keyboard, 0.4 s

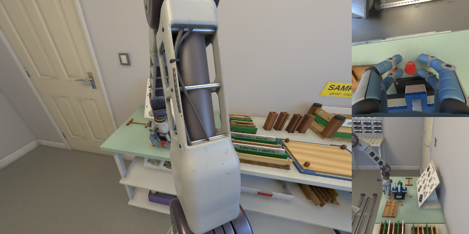R -74 468 508, 0 100 1, -95 0 30, 34, tips 19 -25 146, 18 26 146, -18 25 146, -18 -25 146. Base. Head -52 31. Camera 511, 0 51 86, 100 0 0

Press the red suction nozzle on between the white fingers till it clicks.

> f13
